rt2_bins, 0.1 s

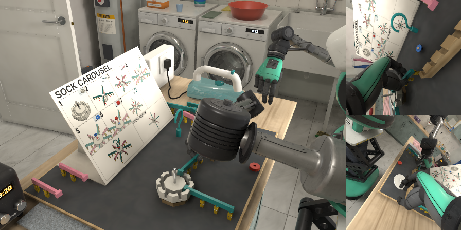R 340 -270 134, 1 1 -100, 2 100 1, 25, tips 15 27 124, 24 67 125, 6 67 125, -10 41 66, -22 40 59. L 467 52 56, 8 50 -86, -100 8 -4, 2, tips 15 -38 124, 24 -55 126, 7 -56 124, -10 -43 56, -22 -42 50. Base. Camera 184 740 648, 40 -75 -52, -88 -47 0

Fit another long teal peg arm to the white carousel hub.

0 128 128 128 128 128 128 190 128 128 128 128 128 128 128 128 128 128 128 128 128 128 128 128 128 127 128 128 128 255 128 128 128 128 128 128 128 128 128 128 128 128 128 128 128 128 128 128
